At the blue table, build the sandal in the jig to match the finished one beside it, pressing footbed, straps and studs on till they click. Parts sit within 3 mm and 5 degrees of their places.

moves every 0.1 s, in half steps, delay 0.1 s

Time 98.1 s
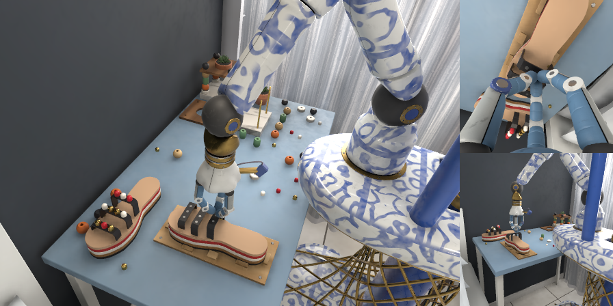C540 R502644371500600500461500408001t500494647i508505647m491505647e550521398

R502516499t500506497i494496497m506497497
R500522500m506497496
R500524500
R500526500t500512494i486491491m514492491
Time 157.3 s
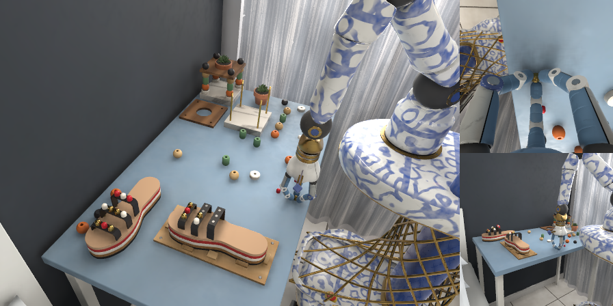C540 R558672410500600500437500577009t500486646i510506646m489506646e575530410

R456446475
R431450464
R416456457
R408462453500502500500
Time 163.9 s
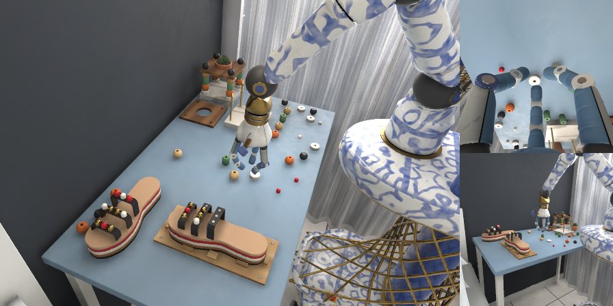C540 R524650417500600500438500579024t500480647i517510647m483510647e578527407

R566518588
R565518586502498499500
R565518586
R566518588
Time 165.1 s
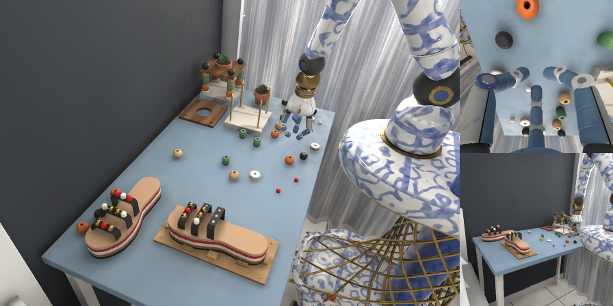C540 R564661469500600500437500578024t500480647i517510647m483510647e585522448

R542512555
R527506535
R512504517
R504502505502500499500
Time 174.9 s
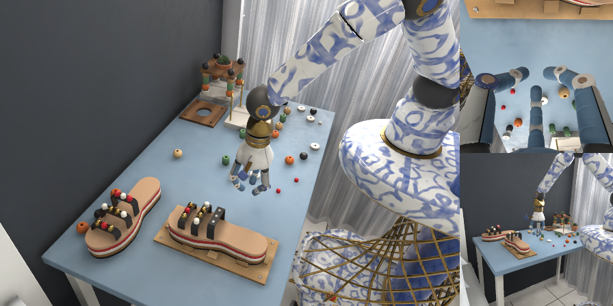C540 R523654399499600500438500579024t500480647i517510646m482510646e579530399

R583536556499498498500
R574532551
R555524538
R536516524
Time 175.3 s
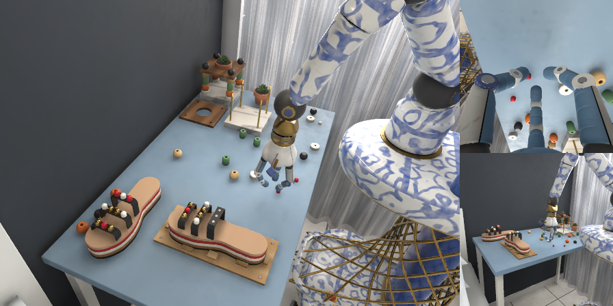C540 R542662412500600500437500578024t500480647i517510646m482510646e579527407

R518508511
hold
hold
hold
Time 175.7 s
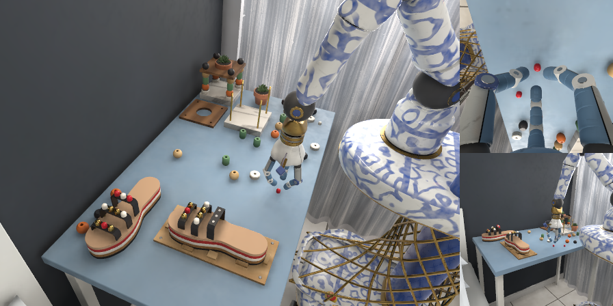C540 R547664415500600500437500578024t500480647i517510646m482510646e579526410

R500508500
R498520501
R498532501501498502500
R498538501
R501534502500500500500
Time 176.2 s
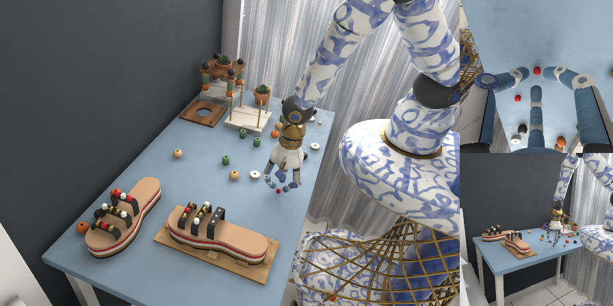C540 R547668415500600500437500577024t500480647i517510646m482510646e576529410

R501526502
R500514500
Rt500503500i498499500m502499500
Rt500504500i496498500m503498500
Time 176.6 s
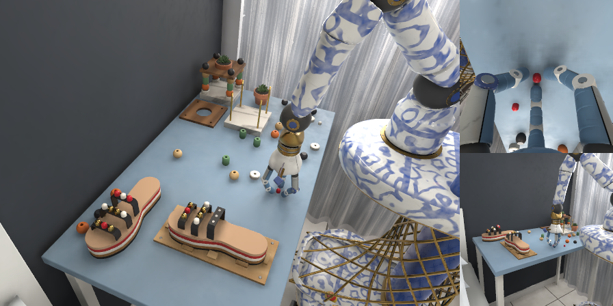C540 R547673416500600500437500577024t500480646i517510646m482510646e572532411

hold
Rt500504500i496498500m503498500
Rt500504500i497498500m503498500
Rt500504500i497498500m503498500
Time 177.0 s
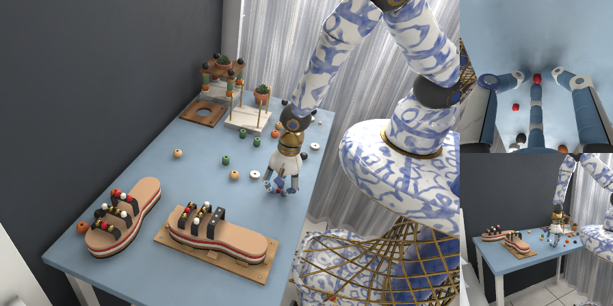C540 R547673415500600500437500577018t500483646i514508646m485509646e572532411

Rt500504500i497498500m503498500
Rt500504500i497498500m503498500
Rt500504500i501500500m501500500
Rt500501500i500501500m500501500
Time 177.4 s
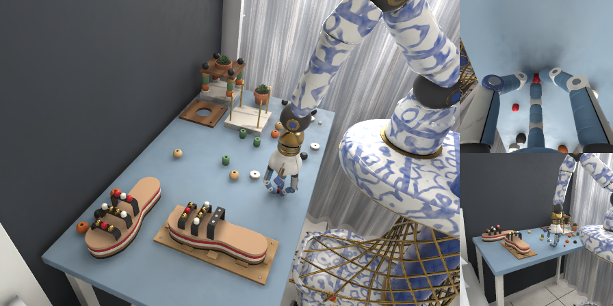C540 R547672415500600500437500577011t500487646i511506646m487506646e572532411

Rt500502499i495498498m504498498
Ri494497498m505497498
Rt500502499
Ri496498498
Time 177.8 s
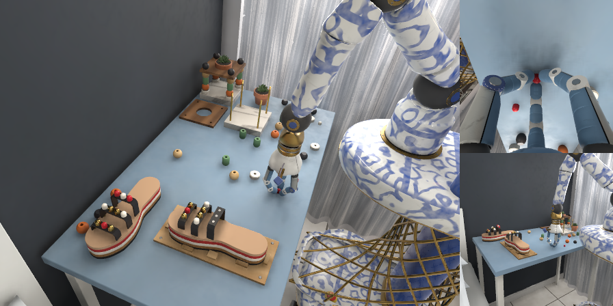C540 R547673415500600500437500577010t500488646i511506646m488506646e572532411

Rt500503499m504499498
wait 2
R499494503
R497478499
R487458486m504498498
R473446469
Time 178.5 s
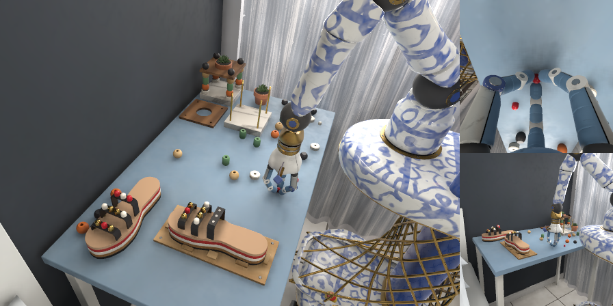C540 R547671416500600500437500577009t500488646i511506646m488506646e573531411

R454446450e536486445
R440452436
R434458430500502500500
R434460430
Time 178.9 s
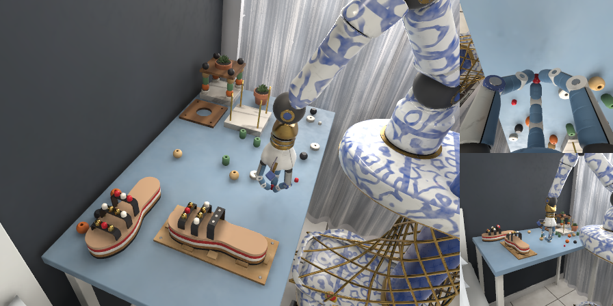C540 R538660406500600500437500577009t500488646i511506646m488506646e580528401

R434458431
R434458430
R432462430500502500500
R432466430
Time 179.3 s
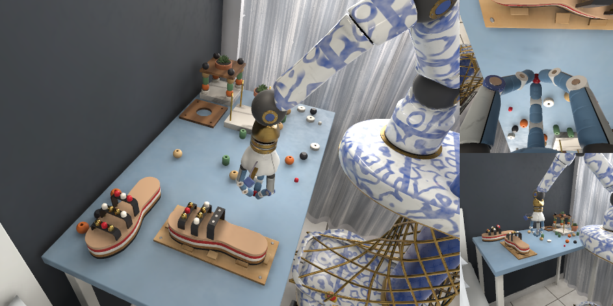C540 R524652392500600500438500578009t500488646i511506646m488506646e581531393

R431470428501502502500
R431474428
R437480433
R443486439498502501500
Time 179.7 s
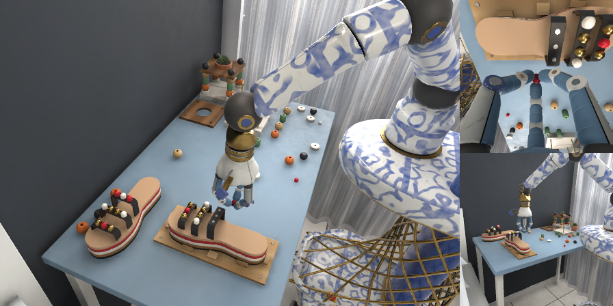C540 R510645377500600501439499579009t500488646i511506646m488506646e577539387

R457492455
R471498472
R485500486
hold
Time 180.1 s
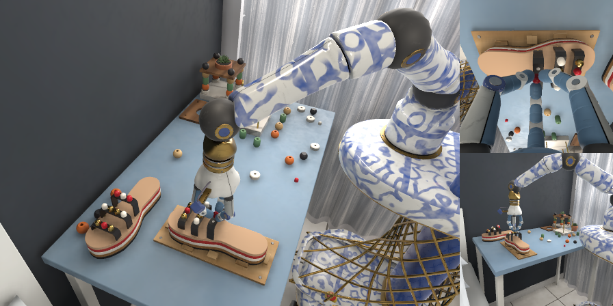C540 R500644367500600501439500579009t500488646i511506646m488506646e572548385

hold
hold
R500506500
R500514500
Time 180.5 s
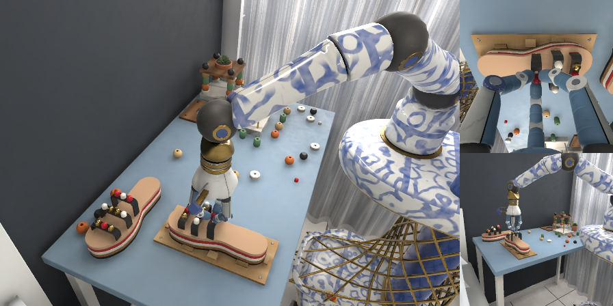C540 R499644366500600500439500579009t500488646i511506646m488506646e572548385

R500516500
R500514500
R500510500
hold
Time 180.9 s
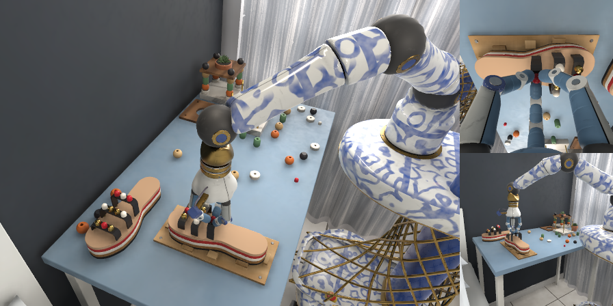C540 R499646366500600500439500579009t500488646i511506646m488506646e571550384

hold
hold
R500496500t500512493i485491490m517492490
R500494500t500525483i469482474m532483474
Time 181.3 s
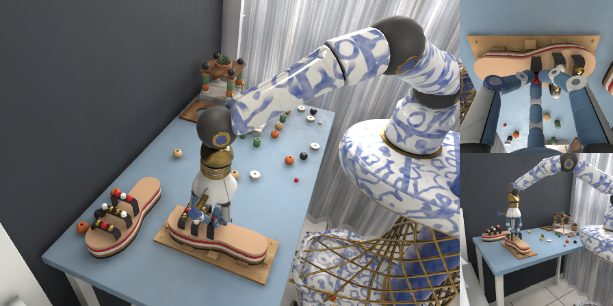C540 R499647366500600500439500579009t500488646i510506646m488506646e571550384

R500494500t500536470i459476453m542477453
R500498500i461478455
R502510499t500530474i462478454
R502518499i462478453m540477453
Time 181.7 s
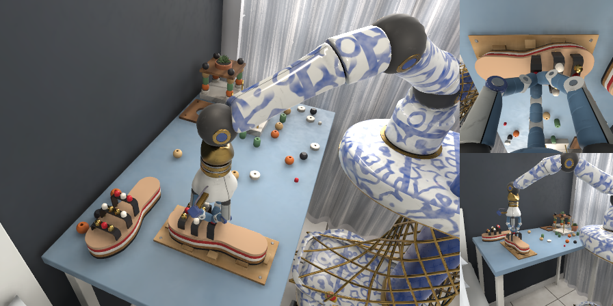C540 R499646366500600500439500579000t500495642i506504644m491505644e571549384

R500524500
R500528500
R500530500
hold
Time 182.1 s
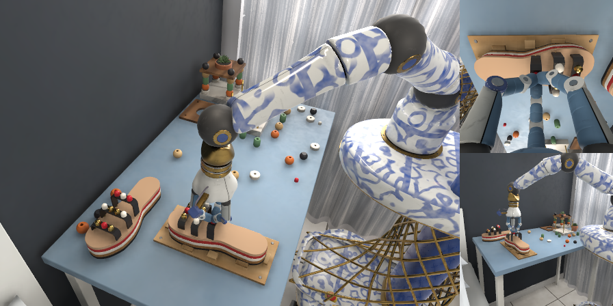C540 R499646366499600500439500579000t500495642i507504644m491505644e571550384

hold
R502522499t500526478i464479459m538478459
R502514499t500512491i479487481m523487481
R502506499t500493502i501501499m501500498
R502500499t500485505i511506503m492505503
